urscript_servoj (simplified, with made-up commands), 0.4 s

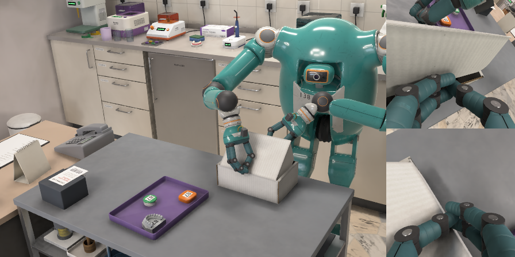R joints 60 38 -30 84 61 -78 77, 611 -124 99, 34 38 -86, 78 -62 3, 0, tips 0 2 141, 12 1 145, -12 4 145. L joints 60 34 -56 116 -145 57 -26, 455 -94 122, 45 -67 -60, -52 -74 43, 0, tips 0 4 145, 12 -2 145, -12 -3 146. Torso joints 471. Base. Camera 1835 359 853, -80 -43 -41, -45 89 -7
right: servoj([1.0499, 0.6608, -0.5312, 1.4610, 1.0678, -1.3529, 1.3401])
right: rq_move(255)
right: set_thumb([0.000, 0.002, 0.141])
right: set_index([0.012, 0.001, 0.145])
right: set_middle([-0.012, 0.004, 0.145])
left: servoj([1.0438, 0.5898, -0.9786, 2.0284, -2.5274, 0.9919, -0.4518])
left: rq_move(255)
left: set_thumb([0.000, 0.004, 0.145])
left: set_index([0.012, -0.002, 0.145])
left: set_middle([-0.012, -0.003, 0.146])
set_torso([0.471])
set_base([0.000, 0.000, 0.0000])

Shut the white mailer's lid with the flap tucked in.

right: servoj([1.0427, 0.6646, -0.5300, 1.4752, 1.0624, -1.3471, 1.3444])
right: rq_move(254)
right: set_thumb([0.000, 0.021, 0.129])
right: set_index([0.012, -0.017, 0.135])
right: set_middle([-0.012, -0.014, 0.135])
left: servoj([1.0470, 0.5839, -0.9827, 1.9897, -2.5180, 0.9664, -0.4704])
left: set_thumb([0.000, 0.003, 0.144])
left: set_index([0.012, -0.004, 0.146])
left: set_middle([-0.012, -0.002, 0.145])
set_base([0.000, 0.000, 0.0001])
